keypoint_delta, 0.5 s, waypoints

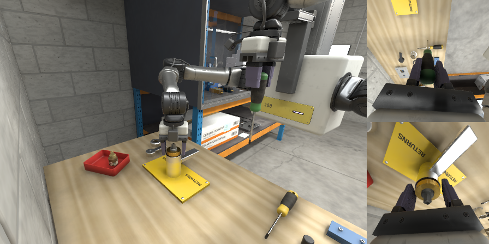R -29 316 543, 0 100 0, 100 0 0, 58. L 194 60 454, 2 100 -1, 90 -1 44, 28. Base. Camera 426, 1 36 93, 100 -2 0

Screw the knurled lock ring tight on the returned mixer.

R500500499544500430456499572 L500500500475500488525499513 B500500500
